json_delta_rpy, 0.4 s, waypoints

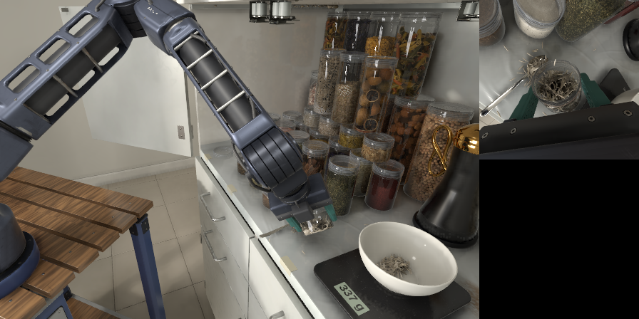R 787 228 46, 34 45 -83, 85 22 47, 67. Camera 818 -293 453, -33 83 -46, 93 37 0

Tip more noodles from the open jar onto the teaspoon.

{"arm": {"position": {"x": -2.1, "y": -5.2, "z": 1.4}, "rotation": {"roll": 15.4, "pitch": 5.7, "yaw": -9.1}, "grip": 0.55}}
